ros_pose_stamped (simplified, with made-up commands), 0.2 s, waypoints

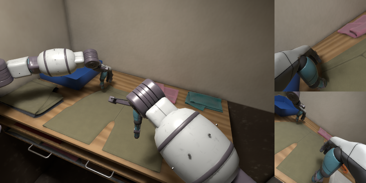R 614 -143 188, -1 0 -100, 97 26 -1, 93, tips 21 2 155, 30 116 155, 6 115 154. L 899 288 63, 0 0 -100, -98 -19 0, 69, tips 21 -13 153, 30 -103 155, 6 -103 154. Base. Camera 188 -336 683, 72 38 -58, 52 -85 9
right_pose: {position: {x: 0.6135, y: -0.1434, z: 0.1883}, orientation: {x: -0.609, y: -0.793, z: 0.002, w: 0.005}}
right_gripper: {position: 0.0932}
right_thumb: {thumb_x: 0.0212, thumb_y: 0.0022, thumb_z: 0.1553}
right_index: {index_x: 0.0297, index_y: 0.1162, index_z: 0.1551}
right_middle: {middle_x: 0.0058, middle_y: 0.1155, middle_z: 0.1544}
left_pose: {position: {x: 0.8986, y: 0.2878, z: 0.0633}, orientation: {x: -0.771, y: 0.637, z: 0.001, w: 0.001}}
left_gripper: {position: 0.0694}
left_thumb: {thumb_x: 0.0212, thumb_y: -0.0133, thumb_z: 0.1534}
left_index: {index_x: 0.0297, index_y: -0.1030, index_z: 0.1548}
left_middle: {middle_x: 0.0060, middle_y: -0.1031, middle_z: 0.1545}
base: {forward: 0.0000, left: 0.0000, turn_left: 0.000}

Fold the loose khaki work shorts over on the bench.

right_pose: {position: {x: 0.6039, y: -0.0907, z: 0.1853}, orientation: {x: -0.592, y: -0.806, z: 0.002, w: 0.005}}
right_gripper: {position: 0.0855}
right_thumb: {thumb_x: 0.0212, thumb_y: 0.0032, thumb_z: 0.1533}
right_index: {index_x: 0.0297, index_y: 0.1092, index_z: 0.1541}
right_middle: {middle_x: 0.0058, middle_y: 0.1045, middle_z: 0.1544}
left_pose: {position: {x: 0.8982, y: 0.2874, z: 0.0639}, orientation: {x: -0.768, y: 0.641, z: -0.001, w: 0.000}}
left_gripper: {position: 0.0697}
left_thumb: {thumb_x: 0.0214, thumb_y: -0.0123, thumb_z: 0.1534}
left_index: {index_x: 0.0297, index_y: -0.1035, index_z: 0.1548}
left_middle: {middle_x: 0.0060, middle_y: -0.1030, middle_z: 0.1545}
base: {forward: 0.0002, left: 0.0003, turn_left: -0.001}
